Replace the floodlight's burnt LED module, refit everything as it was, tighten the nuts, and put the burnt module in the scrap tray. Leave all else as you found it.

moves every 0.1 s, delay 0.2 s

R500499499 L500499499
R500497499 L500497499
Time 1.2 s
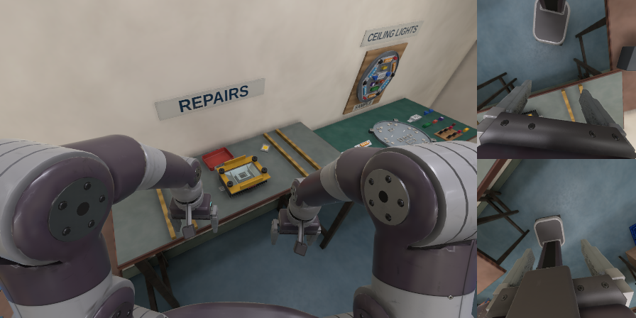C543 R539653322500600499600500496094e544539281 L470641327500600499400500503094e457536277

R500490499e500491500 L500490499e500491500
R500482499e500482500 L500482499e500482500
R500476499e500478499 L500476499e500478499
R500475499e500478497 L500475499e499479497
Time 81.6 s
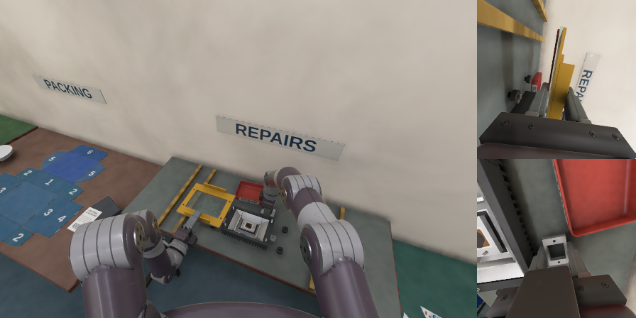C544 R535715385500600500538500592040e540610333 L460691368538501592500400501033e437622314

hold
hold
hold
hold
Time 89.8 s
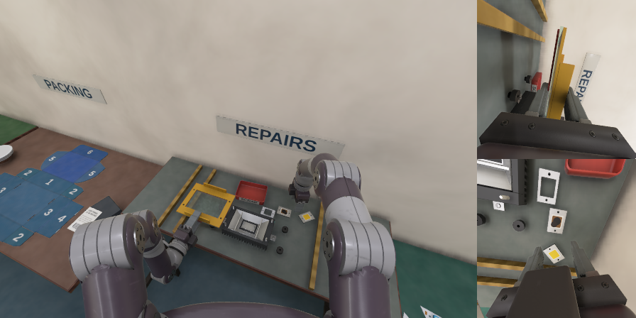C544 R566697382500600500500500600056e558593330 L460691368539501592500400501033e437622315

R515525495500484499500
R504520498500489499500
R500511499
hold
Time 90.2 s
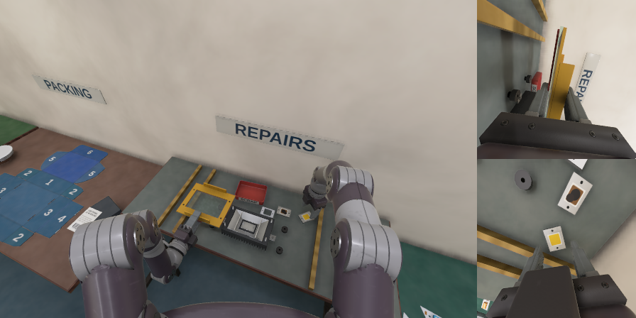C544 R578704379499600500472500596056e565600330 L460691368539501592500400501033e437622315

R499499498500500500500
hold
R500499499
hold
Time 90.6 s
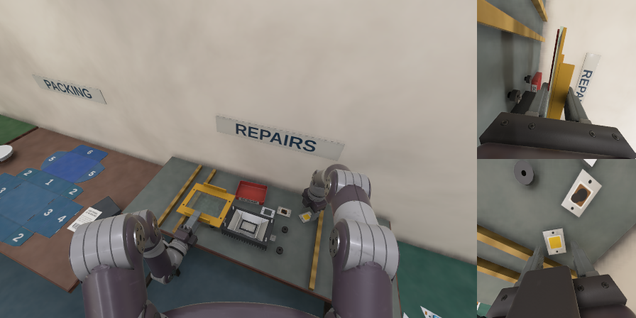C544 R578709379500600500465500594056e566602330 L460691368539501592500400501033e437622315

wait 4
R499499498
hold
hold
hold
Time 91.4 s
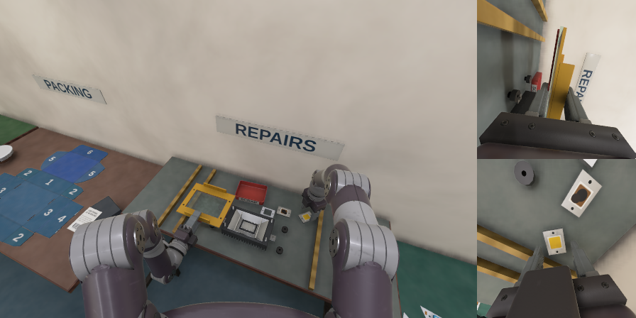C544 R578709379500600500466500594056e565602330 L460691368539501592500400501033e437622315

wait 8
R499506498501500500495
R498513497
R499514497
R500512498
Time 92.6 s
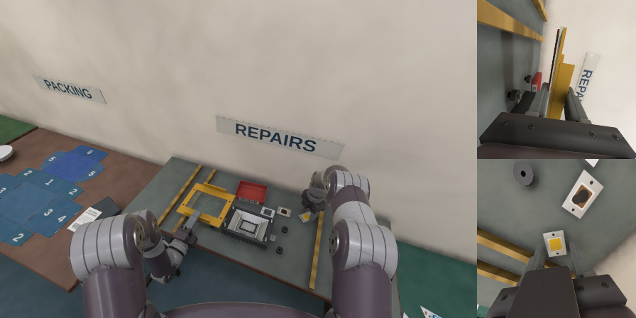C544 R578711378500600500466500594051e565603330 L460691368539501592500400501033e437622315

R500507498
hold
hold
R500498499500500500460
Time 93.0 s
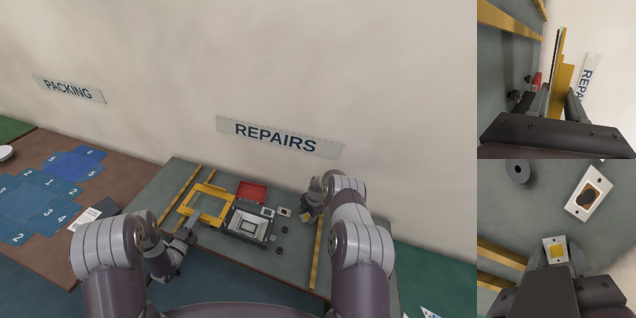C544 R578716378500600500466500594051e565607331 L460691368539501592500400501033e437622315

R500499499500500500460
R500499499500500500460
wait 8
R500488498501503500500
R500475498501505500500
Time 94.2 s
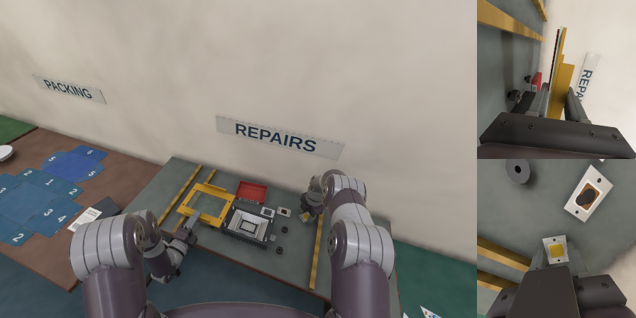C544 R578715378500600500466500594041e565608331 L460691368539501592500400501033e437622315

R499461498500508500500
R494455497499512500500
R478464494499514500500
R462479491500514501500
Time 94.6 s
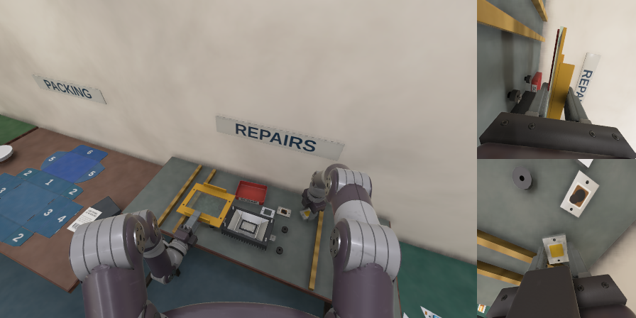C544 R577706378500600501473499596041e565598329 L460691368539501592500400501033e437622314

R452490489500513501500
R449497488499513501500
R448499488500513501500
R448499488500513501500
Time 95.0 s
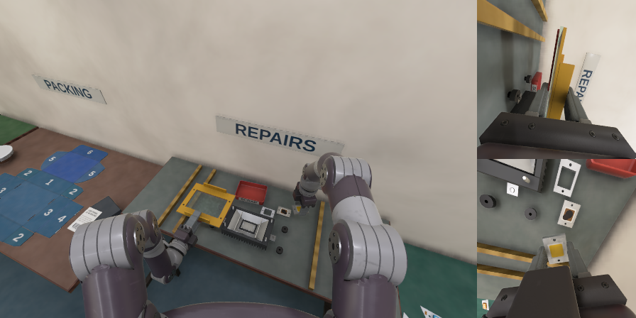C544 R563695375500600501494499600041e556587327 L460691368538501592500400501033e437622315

R449500487500512501500
R449500487500512501500
R448499488500513501500
R449500488500513501500
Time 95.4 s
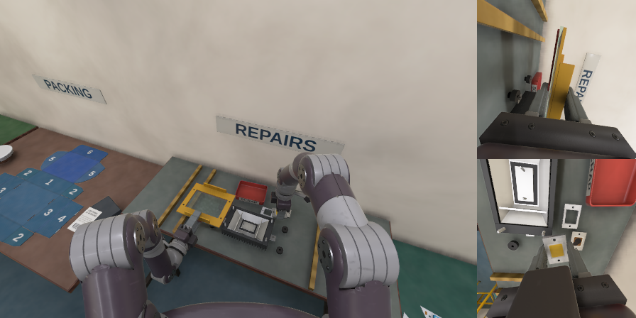C544 R541695371501600501513499599041e543584325 L460691368538501592500400501033e437622315

R451505488500512501500
R457511489500510501500
R473517493500506501500
R490520497
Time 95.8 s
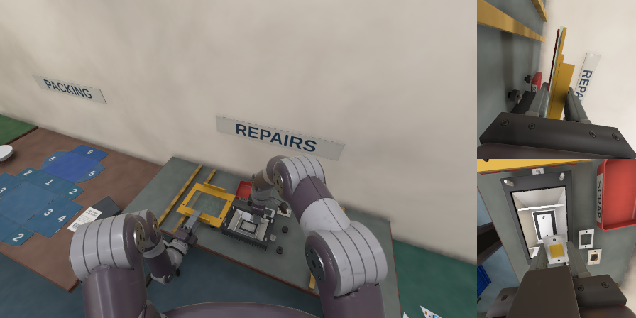C544 R519696367501600501532499595041e529584323 L460691368538501592500400501033e437622315

R499513499500501501500
hold
hold
hold
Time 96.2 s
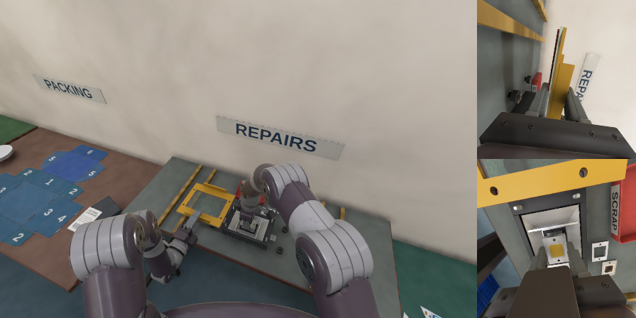C544 R512703365500600501538499593041e525590324 L460692368538501592500400502033e438622315

hold
hold
hold
hold
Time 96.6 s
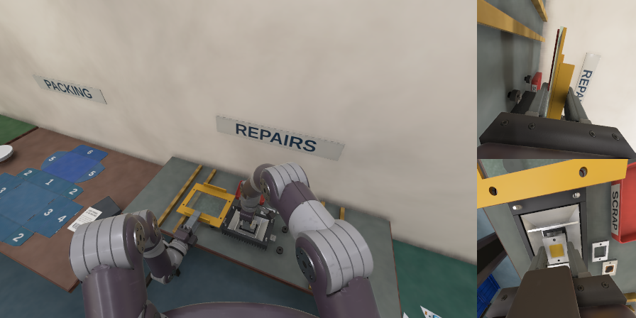C544 R512703365500600501538499592041e525590324 L460691368538501592500400501033e437622315

hold
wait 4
R501501499
R501504499500499500500
R501505499
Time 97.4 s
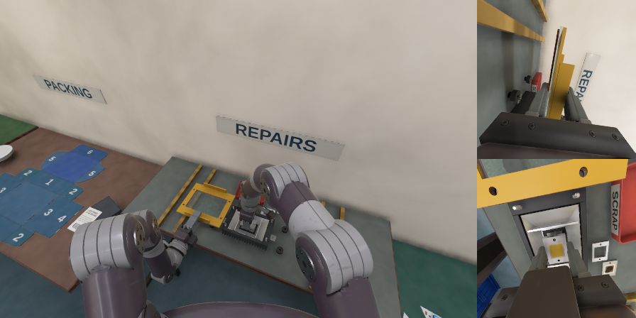C544 R511703365500600501538499592041e525590324 L460691368539501592500400501033e437622315

R501505499
R501506498
R500507499
R500506499
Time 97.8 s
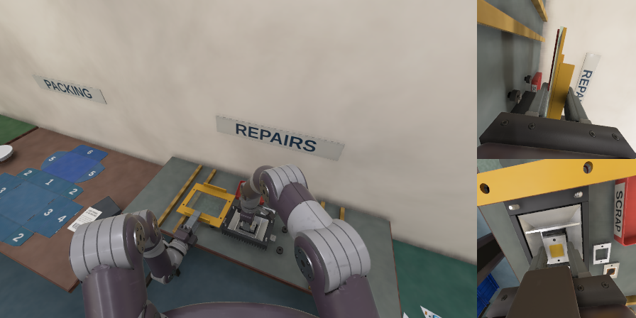C544 R512706365500600500537499593041e524592325 L460691368539501592500400501033e437622315

R501505499
hold
R500500499
hold
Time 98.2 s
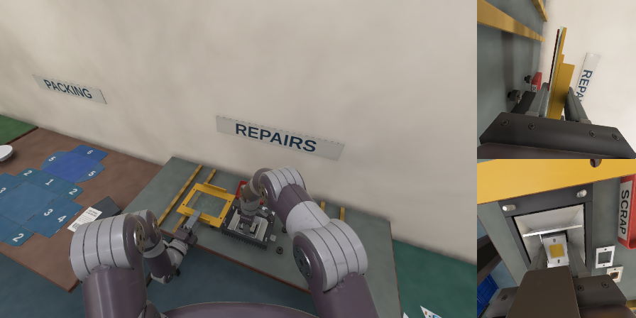C544 R512709365500600500537500593041e524595325 L460691368539501592500400501033e437622315

hold
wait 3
R500500499500500500510
R500500499500500500503
R500498499
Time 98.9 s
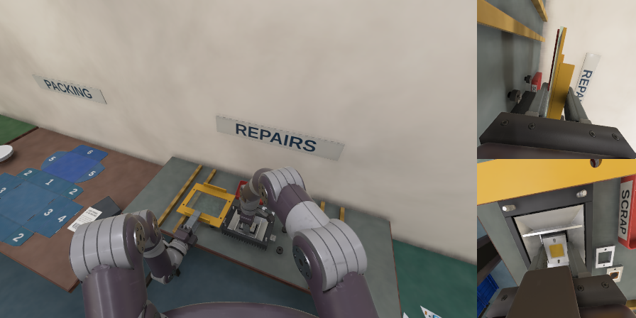C544 R512709365501600500537500593041e524595326 L460691369539501592500400501033e437622315

R501491498
R502482499
R506473502
R512468507500500501512
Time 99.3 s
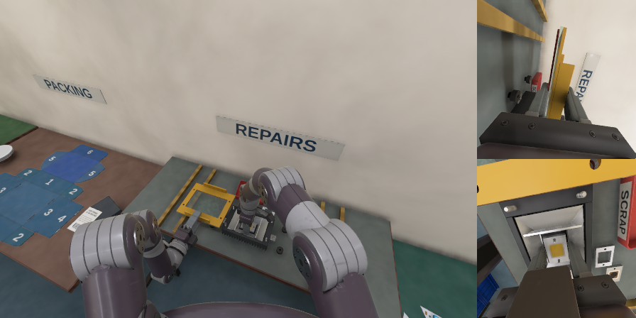C544 R512709365501600500537500593044e524594325 L460691368539501592500400501033e437622315

R523478518
R533492527
R537500531
R537502530500501499500
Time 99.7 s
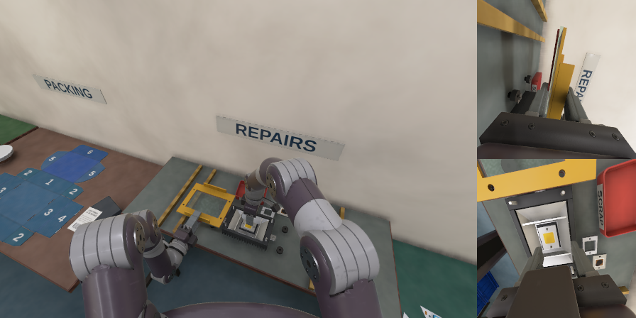C544 R517697370500600501537500593056e529587325 L460691369539501592500400501033e438622315

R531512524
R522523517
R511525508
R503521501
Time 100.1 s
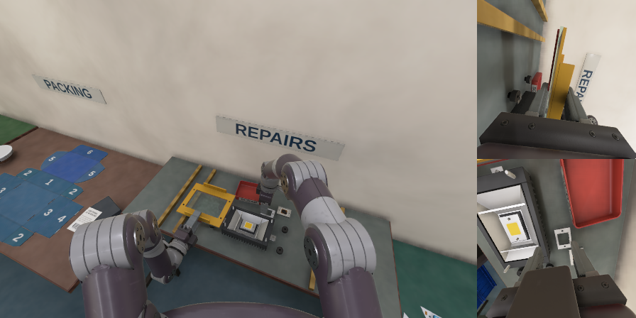C544 R532699382500600499538501593056e538595330 L460692368539501592500400502033e437622314

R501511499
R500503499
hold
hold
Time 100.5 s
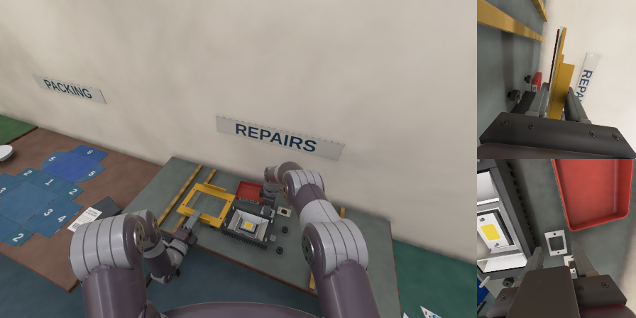C544 R535708385500600500538500593056e539604333 L460691368538501592500400501033e437622314

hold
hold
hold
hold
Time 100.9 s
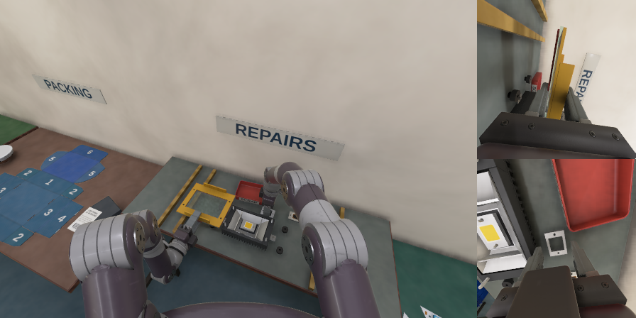C544 R535708385500600500538500593056e539604333 L460691368539501592500400501033e437622315

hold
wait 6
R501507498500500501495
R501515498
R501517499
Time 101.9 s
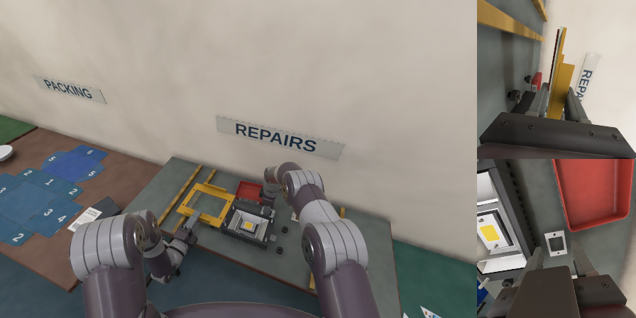C544 R535708385500600500538500593056e539604333 L460691368539501592500400501033e437622315

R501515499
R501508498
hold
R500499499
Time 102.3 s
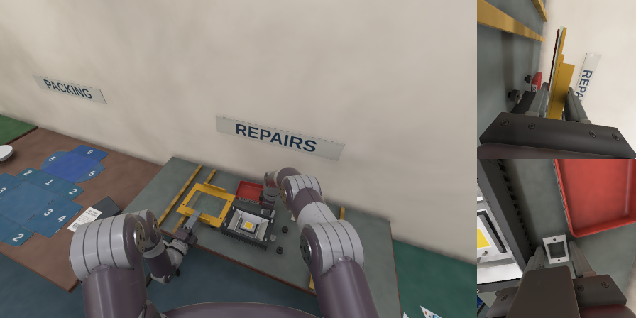C544 R535715385500600500538501593051e540610333 L460691368538501592500400501033e437622315

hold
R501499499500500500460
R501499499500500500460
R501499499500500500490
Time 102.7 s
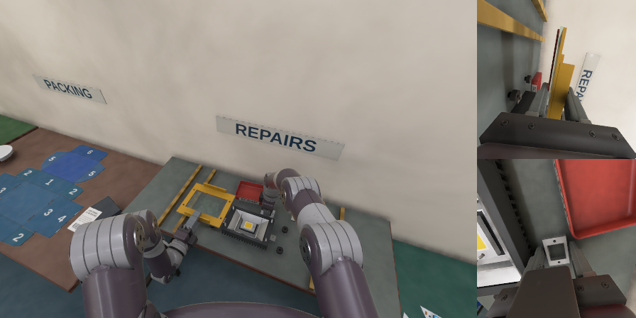C544 R535716385500600500538500593051e540611333 L460691368539501592500400501033e437622315

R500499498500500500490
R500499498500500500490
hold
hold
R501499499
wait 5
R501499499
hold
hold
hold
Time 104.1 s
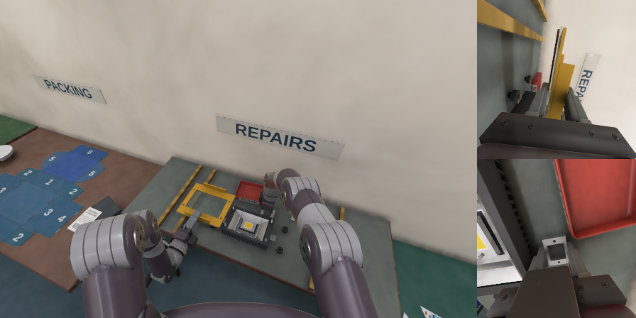C544 R535716385500600500538501593040e540611334 L460691368539501592500400501033e437622315

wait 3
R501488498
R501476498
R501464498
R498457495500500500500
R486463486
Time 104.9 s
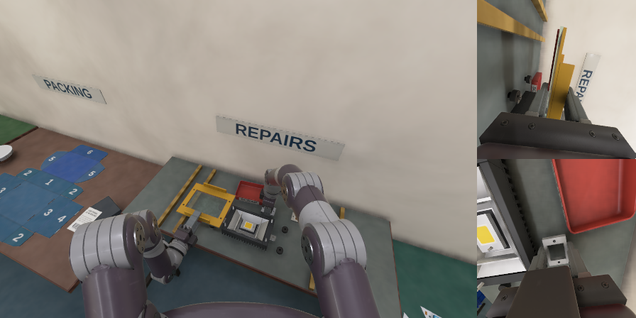C544 R535711385500600500538500593040e540606333 L460691368539501592500400501033e437622314

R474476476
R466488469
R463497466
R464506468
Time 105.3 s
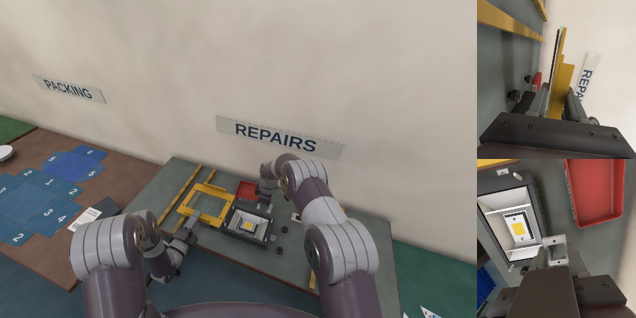C544 R529697380500600501538499592040e536591329 L460691368539501592500400501033e437622315

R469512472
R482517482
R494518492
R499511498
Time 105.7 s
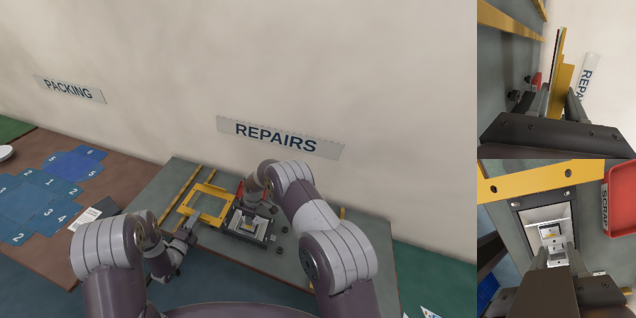C544 R514698367500600500538500592040e527587324 L460691369538501592500400501033e437622315

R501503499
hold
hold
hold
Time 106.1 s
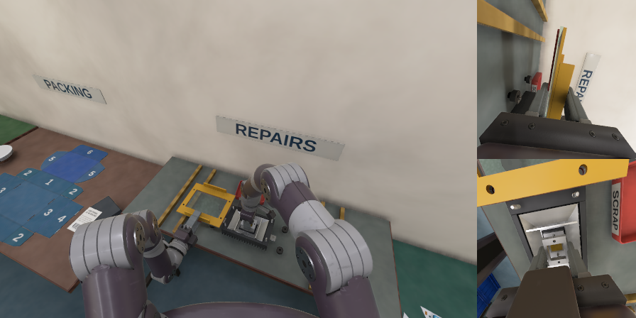C544 R512704365500600500538500593040e525591324 L460692368539501592500400501033e437622315

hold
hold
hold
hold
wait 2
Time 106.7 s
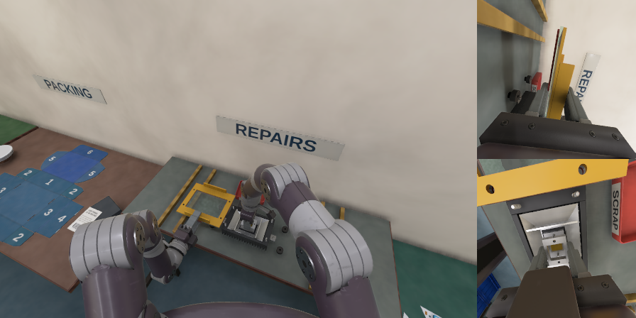C544 R512704365500600500538500593040e525590324 L460691368539501592500400501033e437622315

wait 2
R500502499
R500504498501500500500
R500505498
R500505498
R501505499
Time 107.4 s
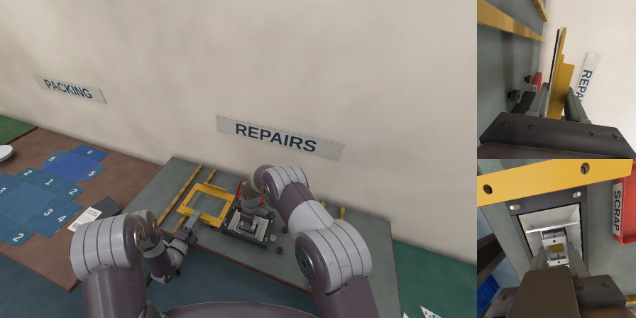C544 R512705365500600501538499593040e525591324 L460691368539501592500400501033e437622315

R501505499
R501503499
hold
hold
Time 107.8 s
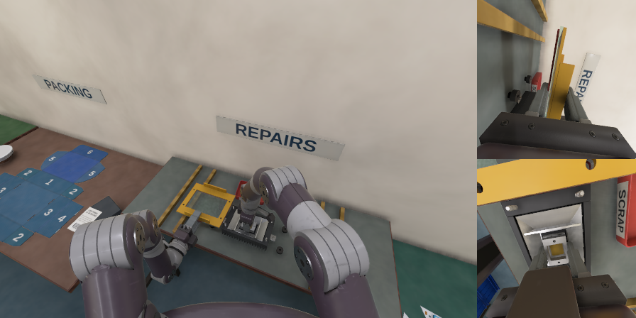C544 R512708365500600501538499593040e524593325 L460691368539501592500400501033e437622315

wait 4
R501499499500500500510
R501499498500500500507
hold
hold
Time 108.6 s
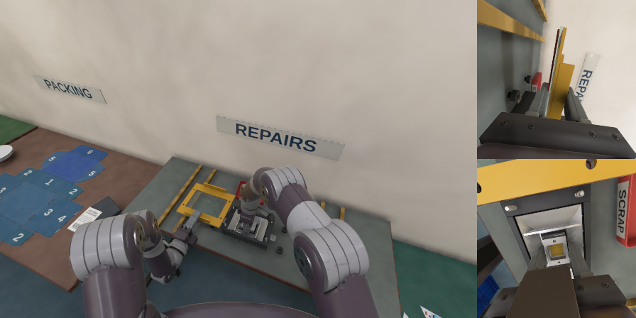C544 R512708365500600501538499593049e524594325 L460691368539501592500400501033e437622315

R501495499
R501487499
R504478499 L507498497
R511471498500501500500 L517498492
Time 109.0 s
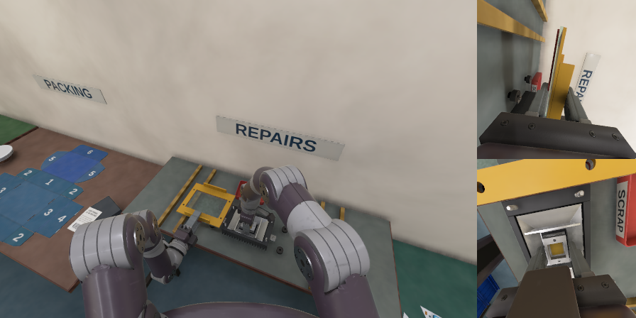C544 R512707365500600501538499593047e524593325 L460691368539501592500400501033e437622315

R523475497500502500496 L528497488
R537488496500502500500 L537497485
R546497496500502500500 L543498484
R549499496500502500500 L544499483502501499500
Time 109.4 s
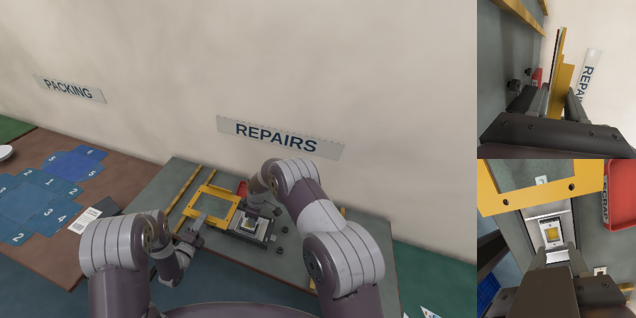C544 R519696365500600501540499592043e529584323 L469691365538501593500400501033e444622315

R548500496499502500500 L542498483
R547500496 L541498482
R541508496500502499500 L542498482
R530522497500503499500 L542499482
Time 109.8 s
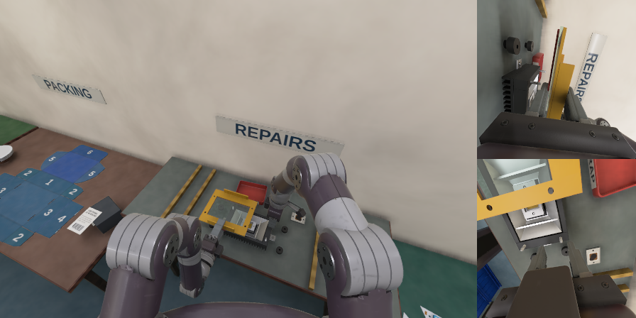C544 R539696363499600500542500591043e540581323 L486691358537500593500400501033e464623313

R517528498 L535501485
R506524499 L524504489
R500515499501501499500 L512504494
R498506499 L504501497
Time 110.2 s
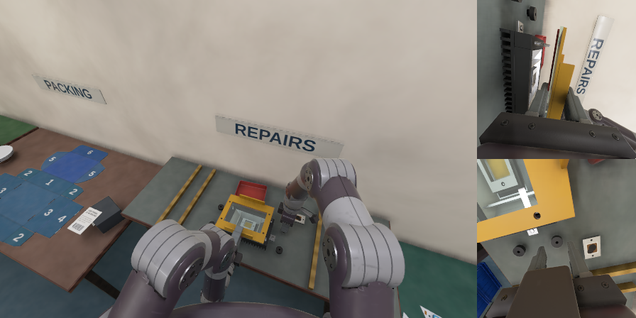C544 R550706362499600500545501589043e548587326 L501692352538500593500400500033e483623305

L499499498501500499500
hold
hold
hold
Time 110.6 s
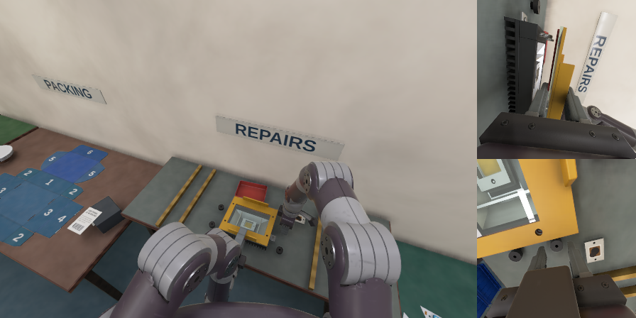C544 R550709362500600501545500589043e549590326 L504694351538500592500400500033e487625302

hold
hold
R498499499
hold
hold
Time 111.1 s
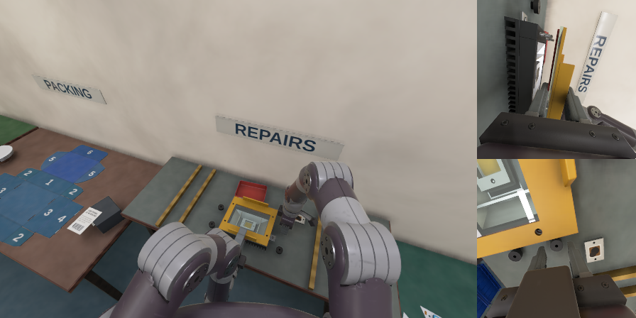C544 R550709362500600501545500589043e548590326 L504694351538500592500400500033e487625302

R499499500 L500498499
hold
hold
hold
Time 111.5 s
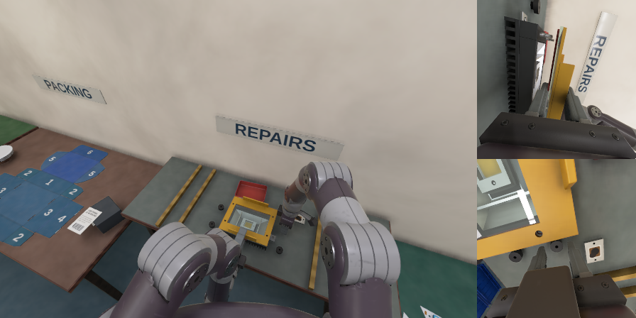C544 R550709362500600501546499589043e548590327 L504694351538500592500400500033e487625302

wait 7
L499500499
L498503499
L498505499
L499505499
L499505499
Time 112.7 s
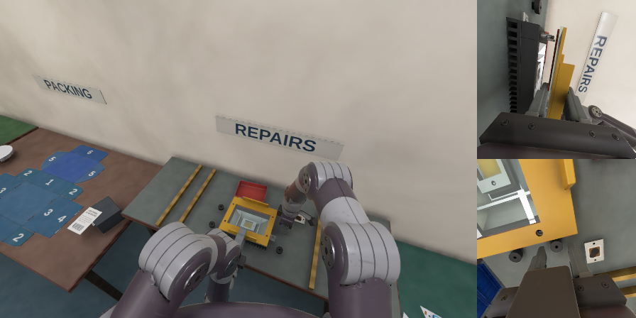C544 R550709362500600501545499589043e548590327 L503695351538500592500400500033e486626303

L500504499
hold
hold
hold
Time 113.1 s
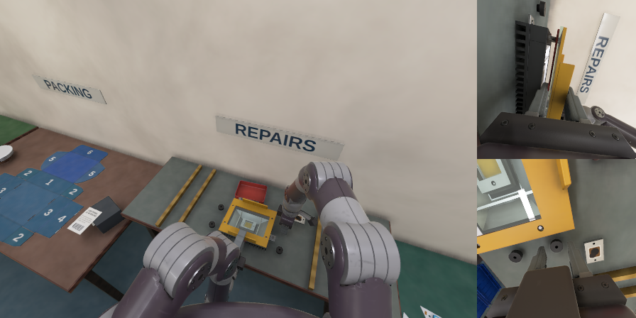C544 R550709362500600501545499589043e548590327 L503698351538500592500400500033e486629302

L499498499
hold
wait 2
L500501499
L500504499
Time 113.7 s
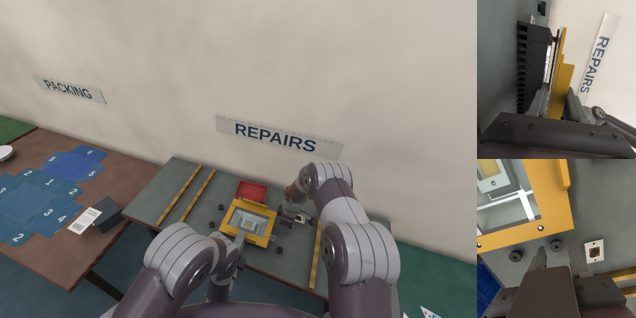C544 R550709362500600501545500589043e548590327 L503698351538500592500400500033e486629302

L500505499
R500499499 L500507499
L500508500
hold
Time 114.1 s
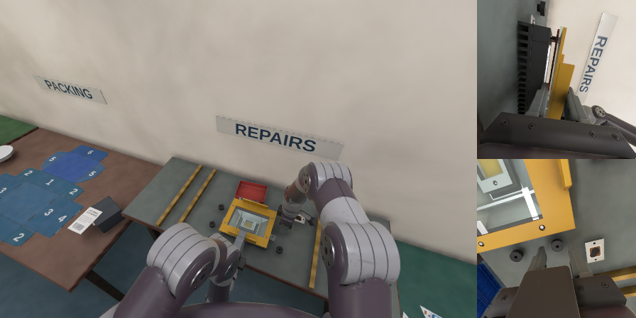C543 R550708363500600501545499589043e549591327 L504698351538498592500400498033e486631303

hold
hold
hold
hold
hold
hold
hold
hold
L500508500
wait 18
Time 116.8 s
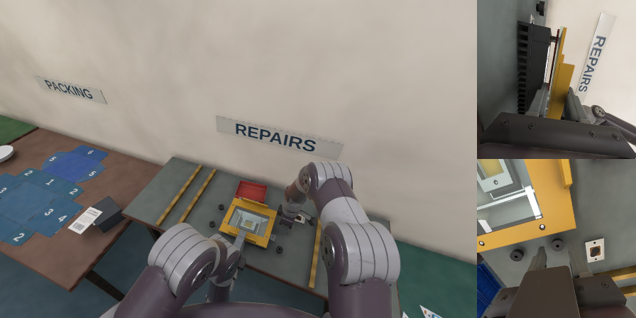C543 R550708363500600501545499589043e549590328 L504698352538496593499400496032e486632303

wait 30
L499505500
L499501499
L499499499
L499496498
hold
hold
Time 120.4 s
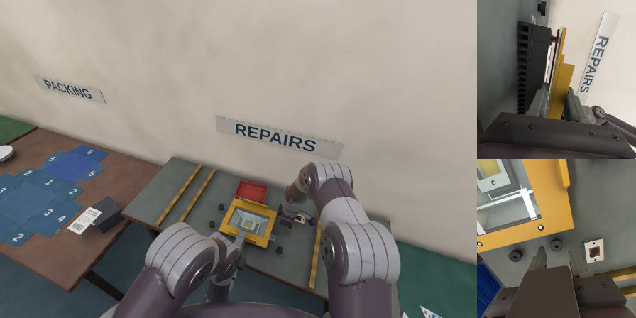C544 R550708362500600501545500589043e548590327 L503698351538500592500400500033e486630302

hold
hold
hold
hold
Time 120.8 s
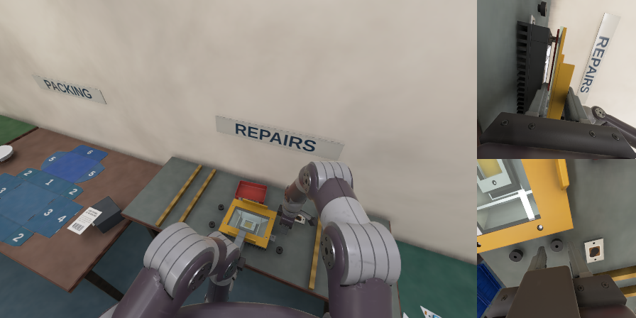C544 R550708362500600501545500589043e548590326 L503698350538500592500400500033e486629302

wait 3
L499501499
L499503499
L500503499
L500503499
L499503498
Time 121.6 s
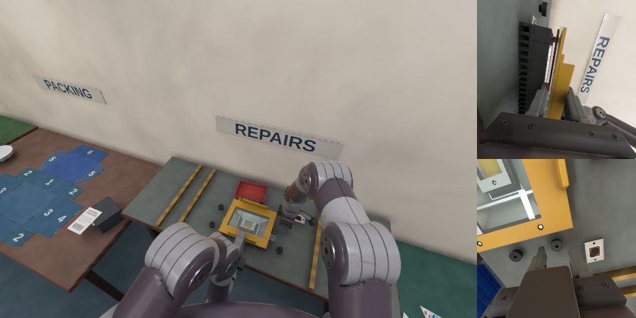C544 R550708362500600501545499589043e548590327 L503698350538500592500400500033e486630302

L499502498
hold
hold
hold
